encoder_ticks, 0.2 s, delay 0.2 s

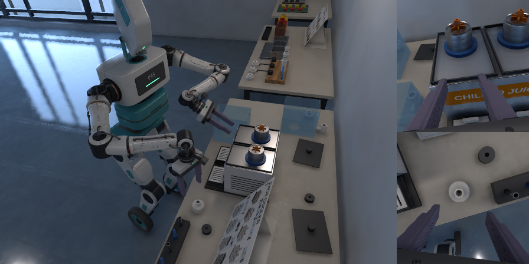R joints 86 43 -90 85 86 -87 53, 530 -257 874, 2 -1 -100, -18 -98 1, 82. L joints 73 22 -90 120 17 -110 -79, 522 98 944, 81 22 -53, 27 -96 0, 55. Torso joints 341. Base. Camera 1040 -854 1809, -46 62 -63, 83 56 -6
3026,2542,1025,3018,3027,1063,2646,82,2880,2302,1018,3413,2241,794,1152,55,341,0,0,2048

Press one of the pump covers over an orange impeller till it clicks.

2956,2473,1008,2891,3009,1131,2610,82,2884,2299,1023,3415,2245,787,1150,55,340,0,0,2048
